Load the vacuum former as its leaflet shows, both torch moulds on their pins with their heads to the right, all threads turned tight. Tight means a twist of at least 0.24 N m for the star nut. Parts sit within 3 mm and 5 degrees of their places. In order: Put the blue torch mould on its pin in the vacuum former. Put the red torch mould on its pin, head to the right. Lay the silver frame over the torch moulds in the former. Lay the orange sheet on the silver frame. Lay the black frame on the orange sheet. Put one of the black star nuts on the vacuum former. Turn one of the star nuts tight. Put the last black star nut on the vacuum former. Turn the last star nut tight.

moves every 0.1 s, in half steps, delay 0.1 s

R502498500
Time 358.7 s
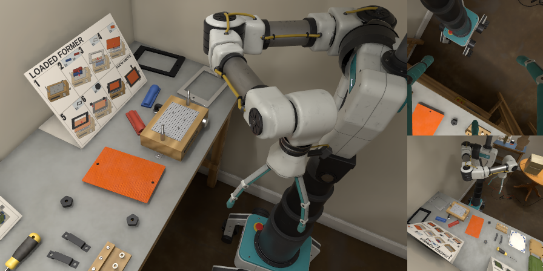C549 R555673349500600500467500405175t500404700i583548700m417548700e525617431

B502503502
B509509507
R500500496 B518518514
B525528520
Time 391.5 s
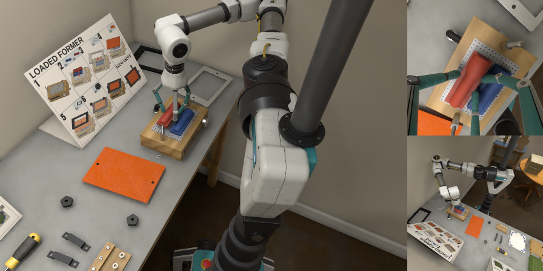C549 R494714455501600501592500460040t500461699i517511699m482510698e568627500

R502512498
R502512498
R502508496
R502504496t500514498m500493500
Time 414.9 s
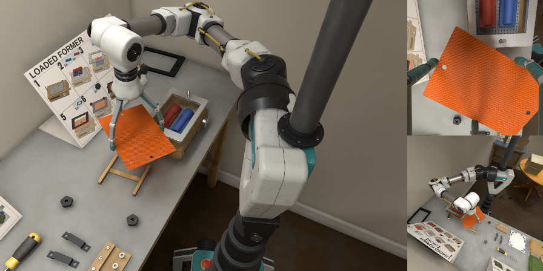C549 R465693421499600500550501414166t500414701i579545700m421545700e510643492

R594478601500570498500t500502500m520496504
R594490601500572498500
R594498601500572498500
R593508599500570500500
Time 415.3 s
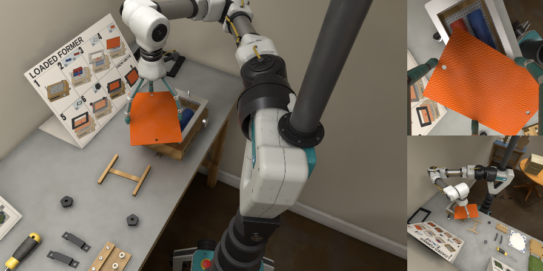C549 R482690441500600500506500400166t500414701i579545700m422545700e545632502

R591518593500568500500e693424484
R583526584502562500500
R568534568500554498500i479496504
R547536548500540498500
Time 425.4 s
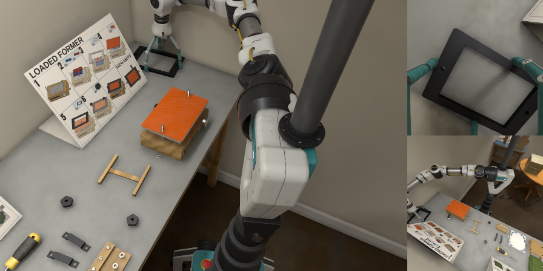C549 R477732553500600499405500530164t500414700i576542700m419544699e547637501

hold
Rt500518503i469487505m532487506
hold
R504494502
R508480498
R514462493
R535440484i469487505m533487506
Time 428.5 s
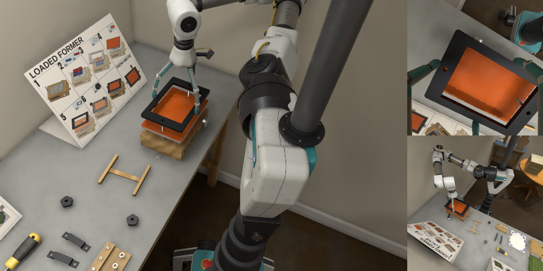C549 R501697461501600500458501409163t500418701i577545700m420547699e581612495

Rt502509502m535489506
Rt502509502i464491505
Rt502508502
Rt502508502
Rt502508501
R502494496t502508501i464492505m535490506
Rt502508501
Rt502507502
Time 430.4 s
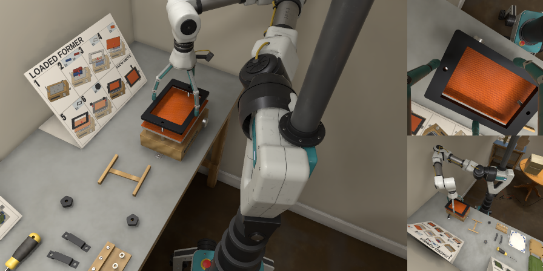C549 R500698461501600500458500409163t500418701i577545700m420547699e580612495

R502508498t503507502
R502510498t503507501
R502510498t503507501m536489506
R502510496t503507501
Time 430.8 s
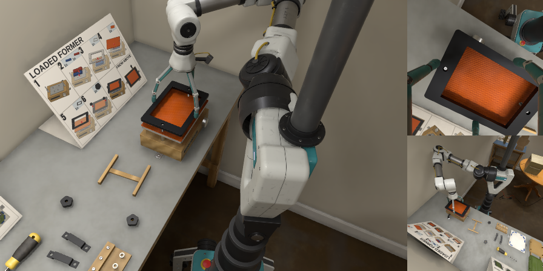C549 R500701461501600500458500409163t500418701i577545700m420547699e580612496

R502510496t503507501
R502508496t503507502
R502508498t503507502
R502508498t503507502
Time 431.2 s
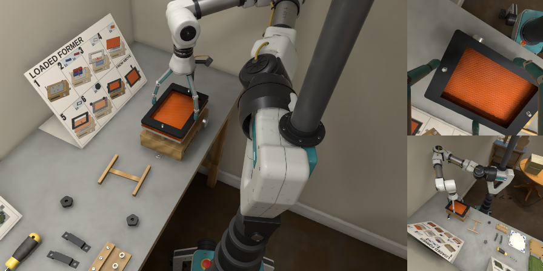C549 R500703461501600500458500409163t500418701i577545700m420547699e579612496

R502510498t503507501
R502508496t503507501
Rt503507501
Rt503507501
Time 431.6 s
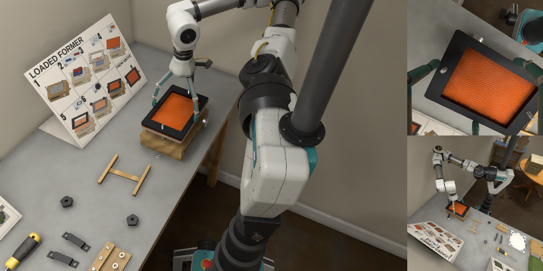C549 R500706461501600500458500409163t500418701i577545700m420547699e578612496

Rt503507501
Rt503507502
Rt503507502
R502498498500500500500t502505501i474491504m526491505
Rt501502500i491498502m509497502
Rt500499500i500501500m499500500
Rt500499500i501501500m499501500
Rt500498500i501501500m499501500
Rt500498500i502501501m499501501
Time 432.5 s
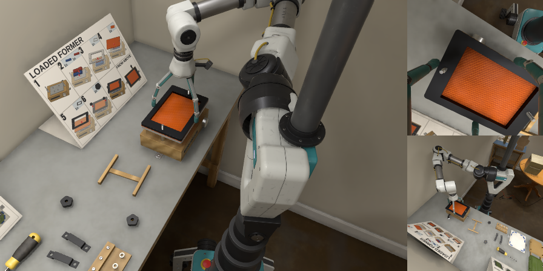C549 R500706461501600500458500409169t500415701i579546700m417549698e578612496

Rt500492500i505503500m496502499
Rt500487497i508505497m493504497
Rt500488497i505503497m496502498
Rm499500500
Rt500497499
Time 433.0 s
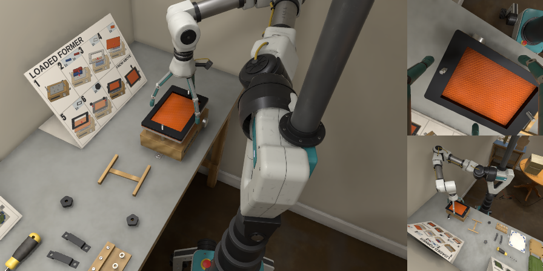C549 R500706461501600500458500409175t500403699i586550698m411552696e579612496

Ri501500500
R500496496m501499500
R500486496
R500474496
R502466498e514500495
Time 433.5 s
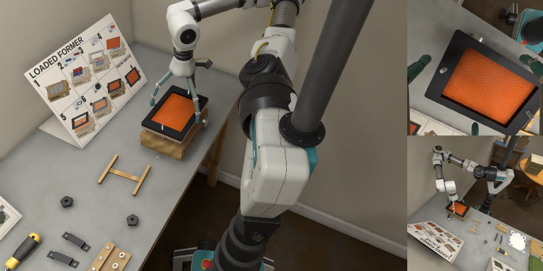C549 R500705461501600500458500409175t500400698i587550697m413550697e579612496

R502464498
R502474498
hold
hold
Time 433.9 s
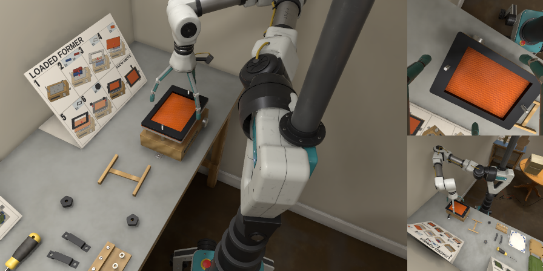C549 R500700461501600500458500409175t500400698i587550697m413550697e580612496

hold
hold
R500472496500486500500t500506502i495497502m504498502
R497452488500466500500t500511502i490494502m509495502
R485448451500434500500t500511502i490494502m509495502
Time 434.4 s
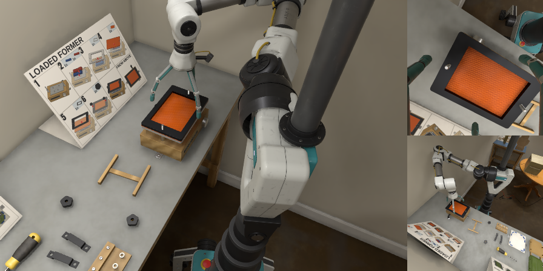C549 R500697460501600500465500406175t500406699i582547699m417548699e580612496

R473462407500406500500t500510500i491495501m509495501
R459486372500384500500t500511500i491495500m509495500
R452506354500374500500t500511500i490494500m510494500
R452520346500368500500t500512500i490495500m510494500
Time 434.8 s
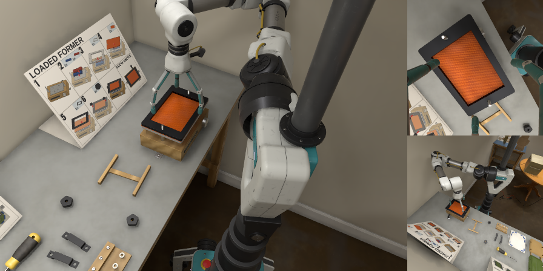C549 R496693446500600500514500401151t500419700i571541700m428542700e568619500

R452528344500366500500t500511500i490494500m510494500e277630486
R452532342500366500500t500511500i490494500m510494500
R452534344500366502500t500511500i490494500m510494500
R454538342498366502500t500511500i490494500m510494500e307572412
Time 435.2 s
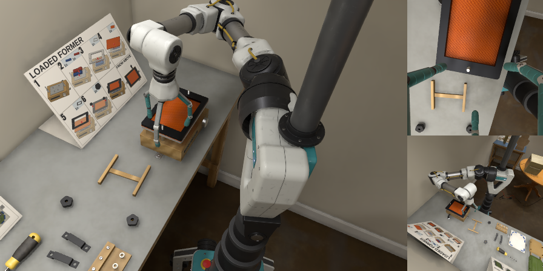C549 R487698421500600501579500439122t500433700i558533700m441534700e530642499

R456540344498366500500t500511500i490494500m510494500e327534407
R456544346498366500500t500511500i490494500m510494500e344518400
R456546350498366502500t500512500i490494500m510494500e360498393
R456552352498366502500t500512500i490494500m510494500e376504388
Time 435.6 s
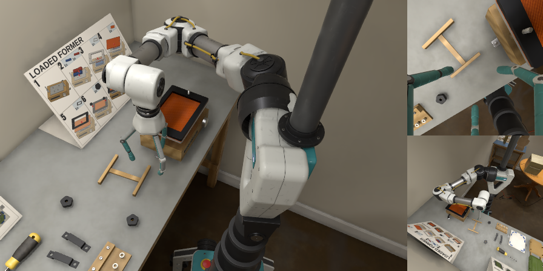C549 R478706393501600500598499522090t500450700i545525700m455526700e491652477

R456554356498366502500t500512500i490494500m510494500e394510386
R461560364498372500500t500512500i489494500m510494500e414522388
R464562380498384502500t500511500i489494500m510494500
R475558409498412502500t500506500i495498500m504498500
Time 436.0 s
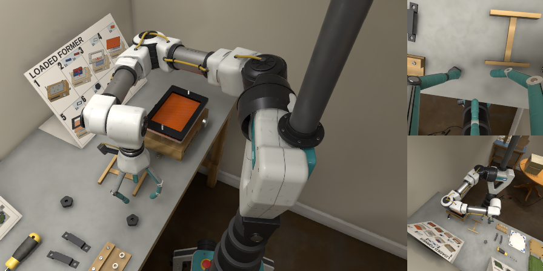C549 R471715372501600501564499577064t500463700i533519700m466519700e476653461

R485550441498440502500t500503500i496498500m505498500
R494532470498466502500t500504499i496498499m504498499
R497516488t500508498i490494498m510494498
Rt500499500i499500500m501499500
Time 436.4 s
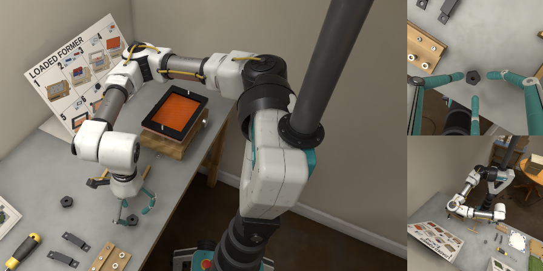C549 R468723363500600500534500594050t500470699i527516699m472516699e470657451

Rt500497501i503501501
Rt500495501i505503501
hold
hold
R504502494500488500500
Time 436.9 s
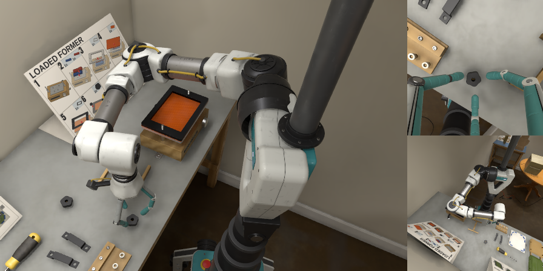C549 R468723362500600500533500594051t500468700i527516700m473516699e470657451

R505508490500474500500
R505522490500460498500
R504534494500454500500
R502538498500456500500
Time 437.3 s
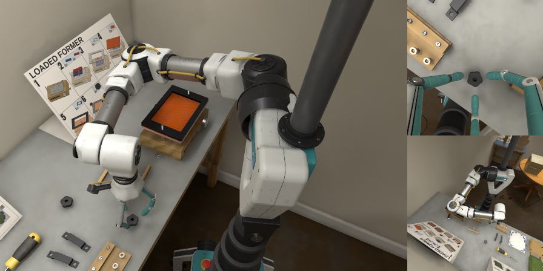C549 R469725361500600500521500598051t500468700i527516699m473516699e470657450

R502532498500466500500
R502518498500478500500
R502508498
hold
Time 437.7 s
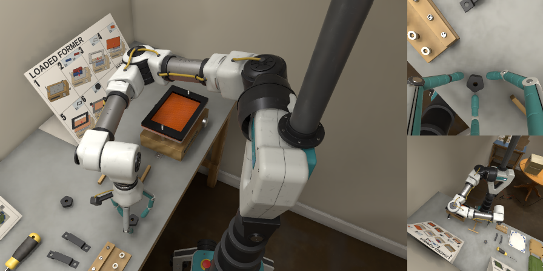C549 R469730361500600500500500600051t500468700i527516699m473516699e471659450

hold
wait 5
R502500500t500505500i496497500m504498500
hold
Rt500505500i496498500m504498500
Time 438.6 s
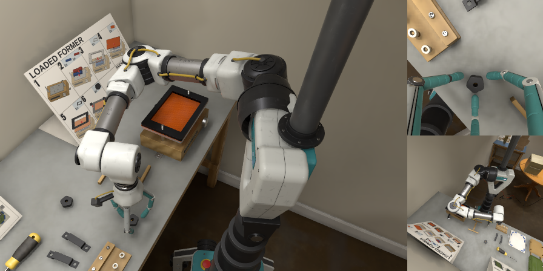C549 R469731361500600500499500600050t500469700i527516699m473515699e471659450

R502498498t500505500i496498500m504498500
Rt500505500i496498500m504498500
Rt500505500i496498500m504498500
Rt500505500i496498500m504498500
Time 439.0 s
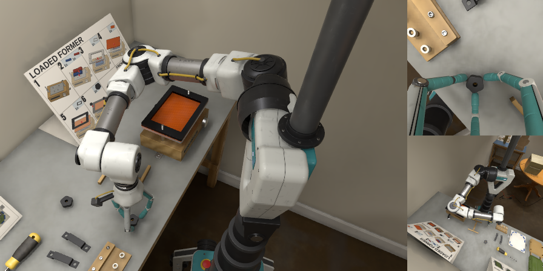C549 R469731362500600500499500600036t500476699i521512699m479513699e471659450

Rt500501500i496497500m504498500
Rt500502499i497498499m503498499
Rt500506498i492495497m508495497
Rt500512496i487493495m513492495
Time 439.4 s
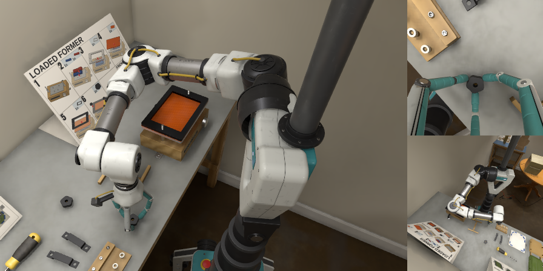C549 R469731362500600500499500600033t500478700i520511700m480512700e471659450

Ri486492495m513492495
hold
hold
R498478508500486500500
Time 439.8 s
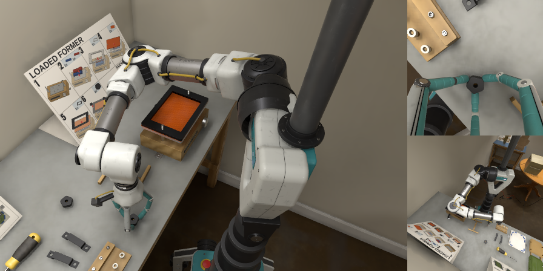C549 R469731362500600500499500600030t500479699i519511699m481511699e471659450

R495456522500468500500
R489434553500440500500
R486422581500416500500
R486418609500396500500
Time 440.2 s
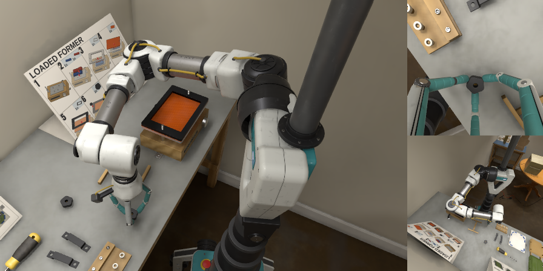C549 R468725365500600500483500599030t500479699i519511699m481511699e472655454

R491418625500386500500
R501422634500380500500
R511426638502378500500
R521430639502378500500
